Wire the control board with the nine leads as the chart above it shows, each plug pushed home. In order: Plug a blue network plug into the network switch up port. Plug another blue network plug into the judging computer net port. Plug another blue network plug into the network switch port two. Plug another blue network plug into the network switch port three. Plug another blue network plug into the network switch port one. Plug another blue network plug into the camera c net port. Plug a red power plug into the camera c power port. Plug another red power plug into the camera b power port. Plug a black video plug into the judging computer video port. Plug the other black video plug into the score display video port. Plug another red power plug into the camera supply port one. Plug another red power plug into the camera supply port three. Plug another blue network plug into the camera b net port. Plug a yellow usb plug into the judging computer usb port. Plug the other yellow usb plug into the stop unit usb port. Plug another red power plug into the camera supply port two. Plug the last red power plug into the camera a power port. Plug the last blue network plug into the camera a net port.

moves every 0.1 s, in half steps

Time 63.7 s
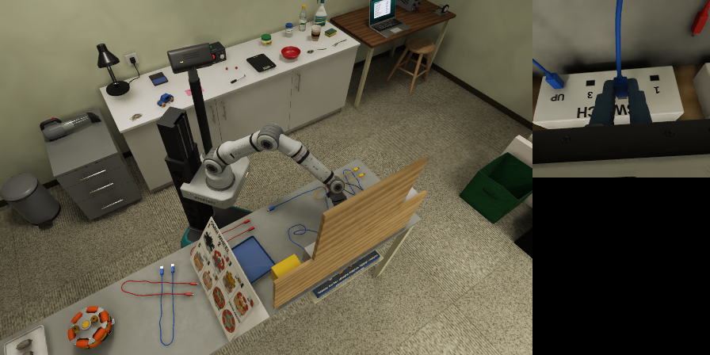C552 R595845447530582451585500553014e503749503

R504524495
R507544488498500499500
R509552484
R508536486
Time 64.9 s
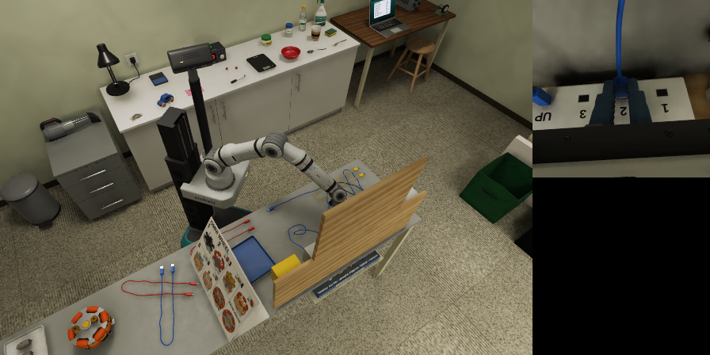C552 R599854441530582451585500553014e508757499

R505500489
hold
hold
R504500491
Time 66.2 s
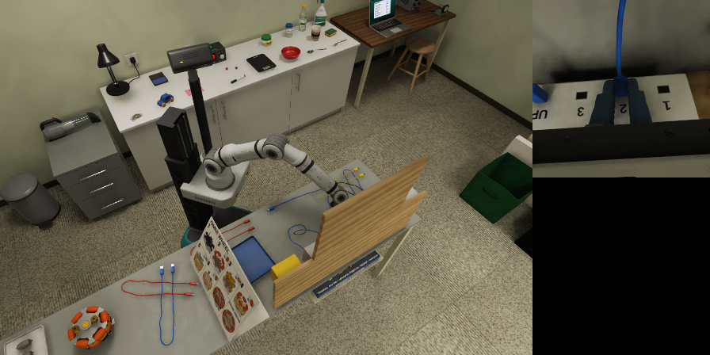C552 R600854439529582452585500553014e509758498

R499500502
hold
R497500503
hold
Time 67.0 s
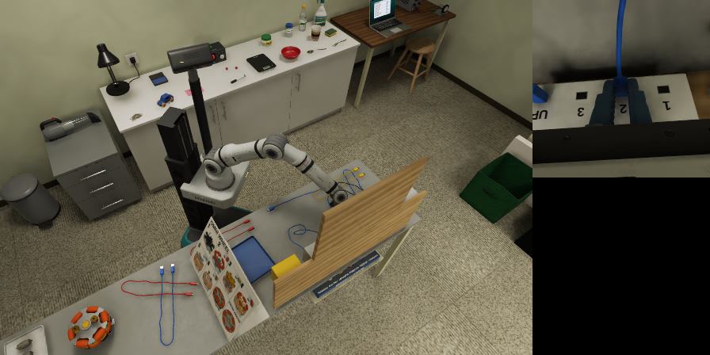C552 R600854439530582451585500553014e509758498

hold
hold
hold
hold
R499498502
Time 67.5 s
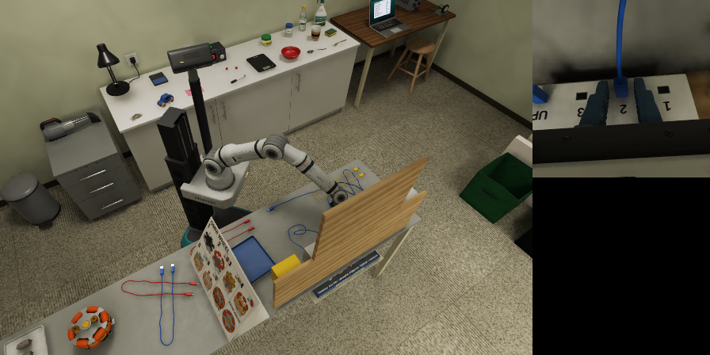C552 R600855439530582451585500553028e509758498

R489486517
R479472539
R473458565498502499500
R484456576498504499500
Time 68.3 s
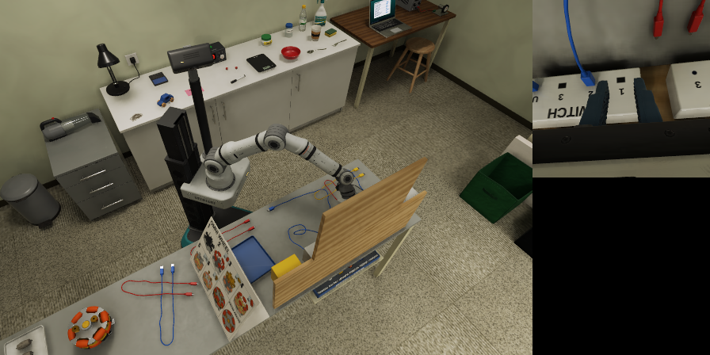C552 R609844457527580447588501547028e511756509

R591486553498510499500
R583490560500510500500
R573500569503508499500
R563510572504508500500
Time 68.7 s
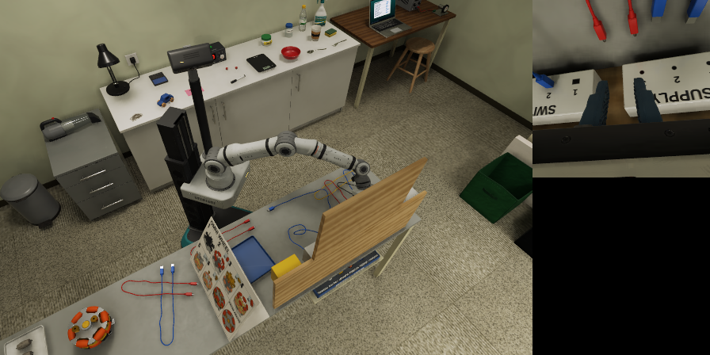C552 R626842469523581445592501540028e523773515

R549530564504506500500
R538550550504504500500
R521556524
R508546506
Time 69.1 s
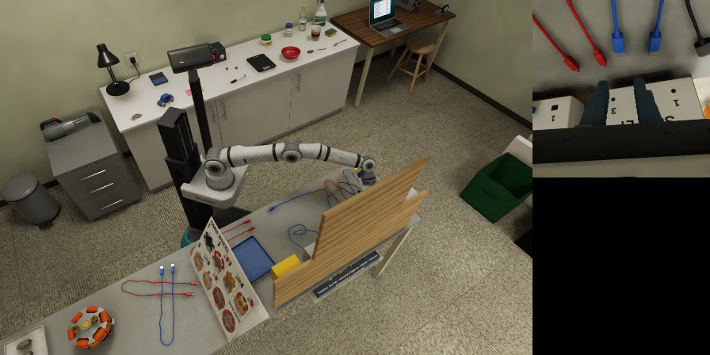C552 R633849479521582447593500537028e530789519

R502526496
hold
hold
hold
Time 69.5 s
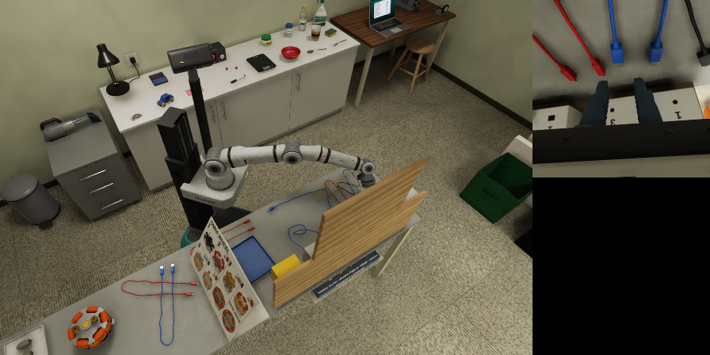C552 R634854479521582447593500537028e530791519

hold
hold
R499532497
R499562493500498500500
R498572490
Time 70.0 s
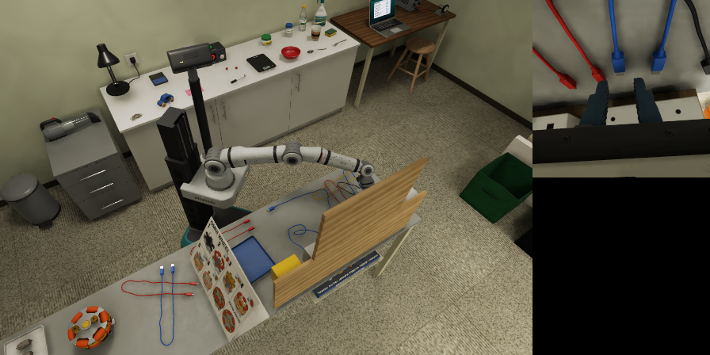C552 R634860478521582447593500537028e531793519

R501552492
R502530496
R501516498
hold
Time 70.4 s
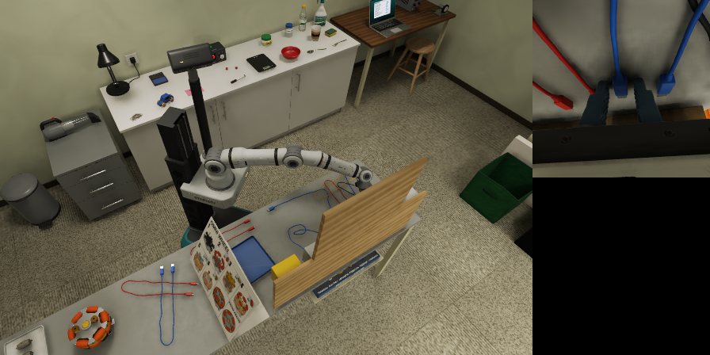C552 R634867477522582447593500538028e532797518

R498506499500500500472
hold
hold
hold
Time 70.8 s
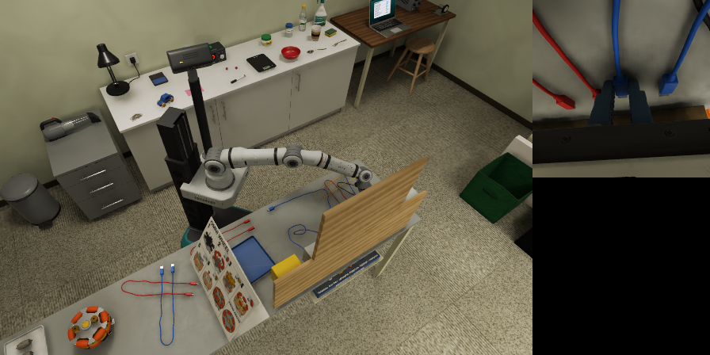C552 R633867477522582447593500538015e531796518

hold
hold
hold
hold
R501476498
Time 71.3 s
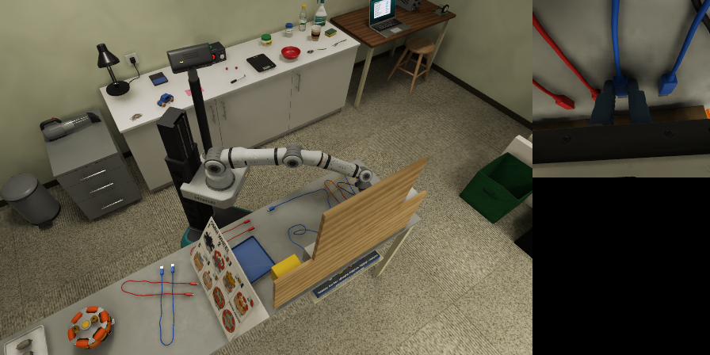C552 R634867477522582447593500538014e531796518

R495444491500498500500
R476414475498496499500
R452408459498496499500
R434422440497496501500
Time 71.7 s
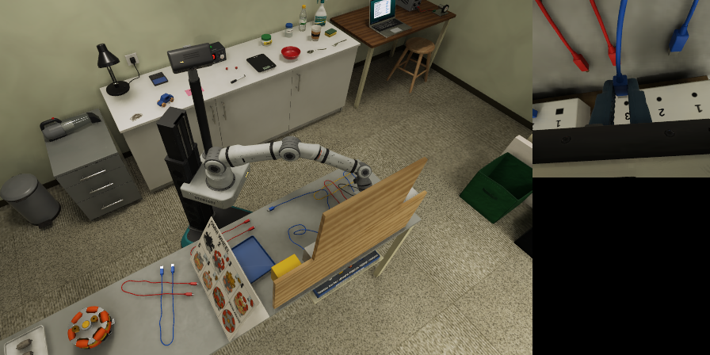C552 R628851471524581446592500540014e527781516

R421444430497494501500
R408468423497492501500
R400482422500492500500
R395494424502492501500
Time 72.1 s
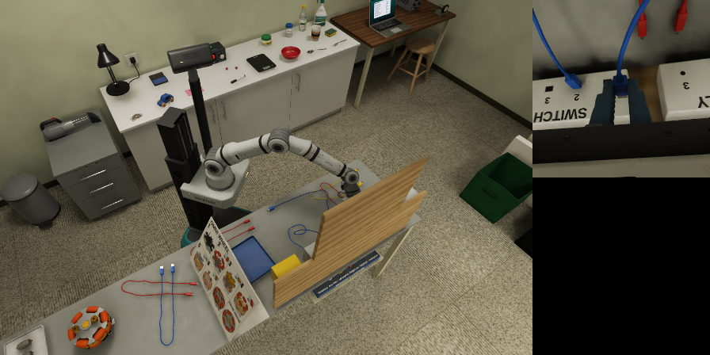C552 R609845455527580447589500545014e514760509

R395500429502490501500
R399502435502490501500
R409502443504492502500
R430502456504494502500
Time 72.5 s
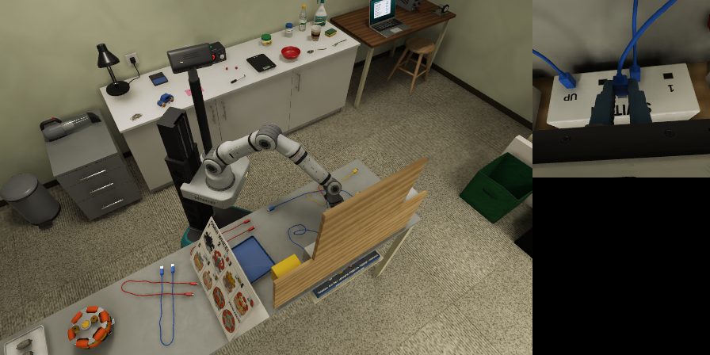C552 R589846443530582450586500551014e501748502

R452502469502496501500
R474502485
hold
hold
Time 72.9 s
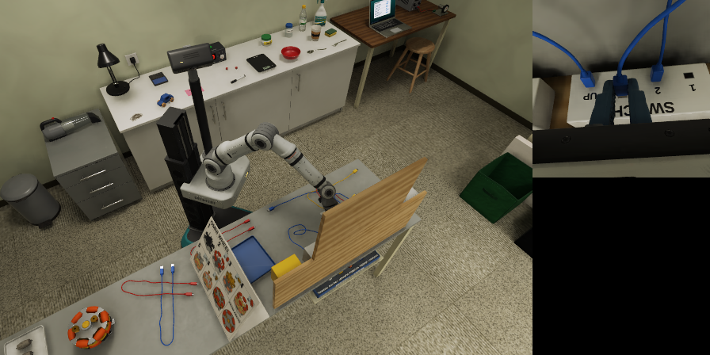C552 R585846440530582451585500552014e497745500

hold
R505522493
R508540486
R509546482498500499500
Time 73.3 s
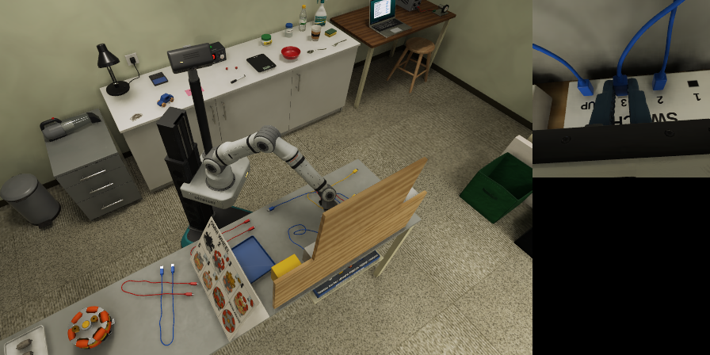C552 R586851438530582451585500552014e500747499

R509532484498500499500
R507516488
R506506490
R506500492
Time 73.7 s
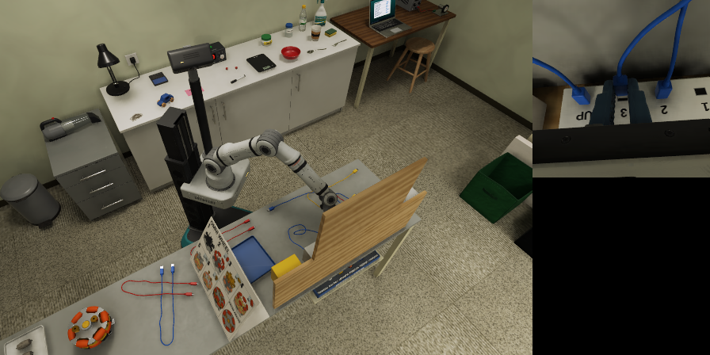C552 R587854436530581450585500552014e502751496

R504498491
R505500489
R506500490
R506500490
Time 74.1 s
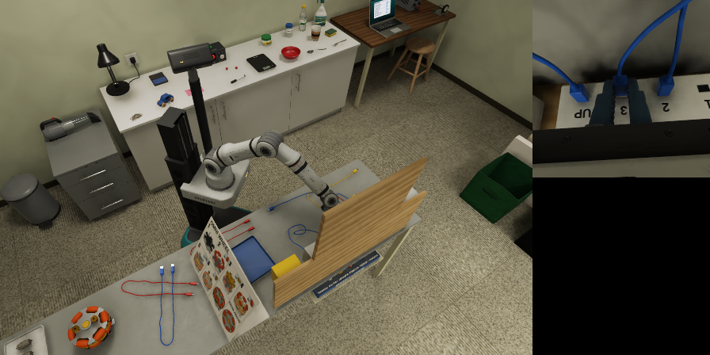C552 R588854434530582451585500552014e503752495

R507500488
R506500490
hold
hold
R506500492
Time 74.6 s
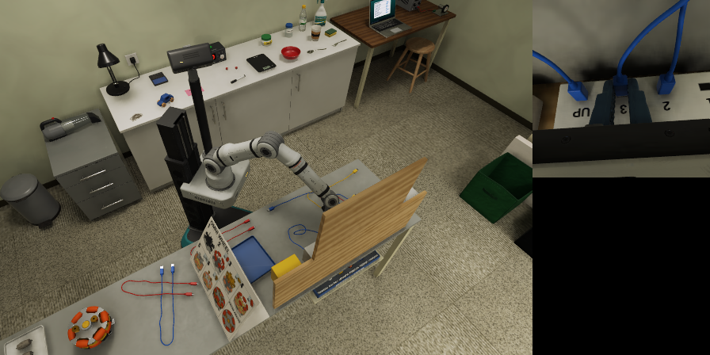C552 R589854433530582451585500552014e503753495

R507500488
R508500486
R509500484
R509500484
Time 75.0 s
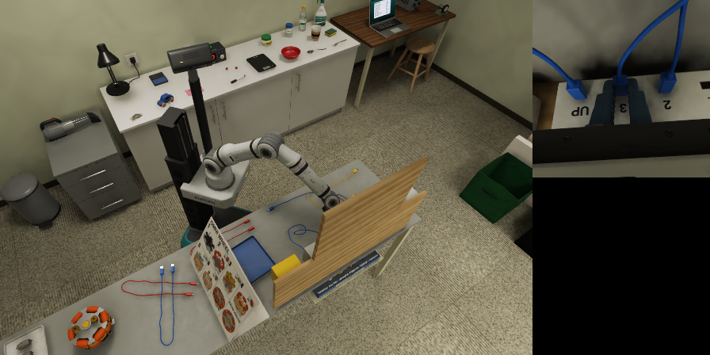C552 R590854432530582451585500552014e504754494

R506500490
hold
hold
R502500494
